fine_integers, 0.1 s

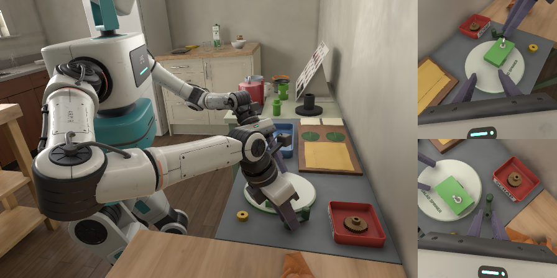R 502 -317 26, 39 17 -91, 41 -91 0, 25. L 508 -112 31, 30 -61 -74, -90 -44 0, 64. Base. Camera 354 -838 497, -4 91 -42, 99 0 -10
50177,-31677,2586,-29134,-6334,-6482,2476,50809,-11200,3088,22201,-13844,8664,6431,0,0,0

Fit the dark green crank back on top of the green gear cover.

50194,-31571,4882,-28752,-7169,-6517,37,50782,-11087,2601,22289,-13930,8591,6438,2,-2,0
